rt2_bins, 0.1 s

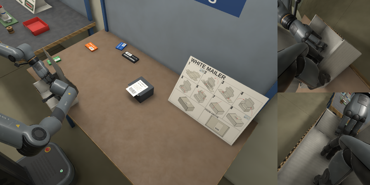R 402 -31 879, 1 1 -100, 9 100 1, 53, tips 16 11 123, 27 80 125, 6 81 124, -16 81 121. L 421 119 909, 26 -2 -97, 4 100 -1, 15, tips 17 -33 123, 25 -65 125, 6 -64 125, -14 -62 121. Base. Camera 285 -877 1811, 42 46 -78, 74 -68 0

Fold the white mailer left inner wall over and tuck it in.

0 128 128 128 128 128 128 122 128 128 128 128 128 128 128 128 128 128 128 128 128 128 128 128 128 128 254 128 128 128 128 129 127 128 129 127 128 128 128 128 128 128
